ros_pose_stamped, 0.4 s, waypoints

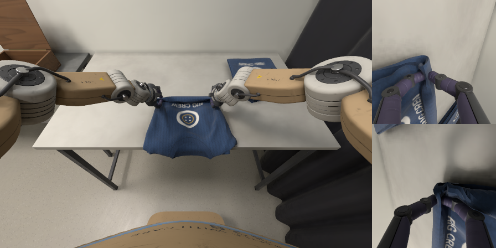R 649 -126 51, 70 8 -71, -71 0 -70, 1, tips 0 0 144, 0 18 144. L 651 120 49, 68 -21 -70, 71 -1 70, 2, tips 0 -3 143, 0 -21 145. Base. Head 0 53. Camera 97 0 565, 60 0 -80, 0 -100 0
right_pose: {position: {x: 0.6495, y: -0.1257, z: 0.0514}, orientation: {x: -0.663, y: 0.644, z: -0.242, w: 0.294}}
right_gripper: {position: 0.0012}
right_thumb: {thumb_x: 0.0000, thumb_y: -0.0002, thumb_z: 0.1441}
right_index: {index_x: 0.0000, index_y: 0.0177, index_z: 0.1442}
left_pose: {position: {x: 0.6515, y: 0.1197, z: 0.0491}, orientation: {x: 0.682, y: 0.620, z: 0.196, w: 0.334}}
left_gripper: {position: 0.0016}
left_thumb: {thumb_x: 0.0000, thumb_y: -0.0028, thumb_z: 0.1426}
left_index: {index_x: 0.0000, index_y: -0.0210, index_z: 0.1448}
base: {forward: 0.0000, left: 0.0000, turn_left: 0.000}
head: {pan: -0.002, tilt: 0.922}

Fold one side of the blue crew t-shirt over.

right_pose: {position: {x: 0.6566, y: -0.1259, z: 0.0494}, orientation: {x: -0.661, y: 0.642, z: -0.248, w: 0.299}}
right_gripper: {position: 0.0000}
right_thumb: {thumb_x: 0.0000, thumb_y: 0.0257, thumb_z: 0.1253}
right_index: {index_x: 0.0000, index_y: -0.0204, index_z: 0.1218}
left_pose: {position: {x: 0.6576, y: 0.1192, z: 0.0469}, orientation: {x: 0.681, y: 0.617, z: 0.202, w: 0.340}}
left_gripper: {position: 0.0000}
left_thumb: {thumb_x: 0.0000, thumb_y: -0.0254, thumb_z: 0.1260}
left_index: {index_x: 0.0000, index_y: 0.0187, index_z: 0.1227}
base: {forward: -0.0001, left: 0.0000, turn_left: 0.000}
